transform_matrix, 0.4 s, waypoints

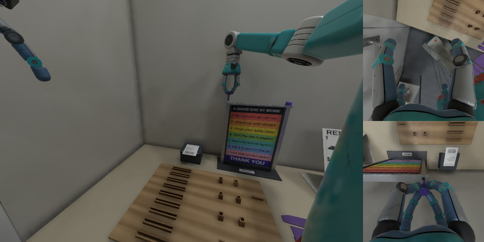R 413 -682 408, -1 1 -100, 95 -30 -1, 15, tips 0 -14 123, 15 0 123, 0 15 122, -14 0 123. L 419 6 465, 0 0 -100, 0 -100 0, 126, tips 0 73 123, 73 0 123, 0 -73 123, -73 0 123. Base. Head -46 17. Camera 141 -67 454, 66 -68 -30, -72 -70 0
right matrix: 0.298 0.954 -0.011 0.413 0.954 -0.298 0.012 -0.682 0.008 -0.015 -1.000 0.408; gripper: 0.015; thumb: 0.000 -0.014 0.123; index: 0.015 0.000 0.123; middle: 0.000 0.015 0.122; ring: -0.014 0.000 0.123
left matrix: 1.000 0.000 -0.002 0.419 0.000 -1.000 0.001 0.006 -0.002 -0.001 -1.000 0.465; gripper: 0.126; thumb: 0.000 0.073 0.123; index: 0.073 0.000 0.123; middle: 0.000 -0.073 0.123; ring: -0.073 0.000 0.123
base: 0.000 0.000 0.000
head: -0.800 0.302

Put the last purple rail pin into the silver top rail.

right matrix: 0.299 0.954 -0.010 0.412 0.954 -0.299 0.011 -0.681 0.008 -0.013 -1.000 0.405; gripper: 0.001; thumb: 0.000 0.000 0.115; index: -0.005 -0.002 0.112; middle: 0.000 -0.003 0.112; ring: 0.005 -0.002 0.112
left matrix: 1.000 0.000 -0.001 0.418 0.000 -1.000 0.000 0.006 -0.001 0.000 -1.000 0.465
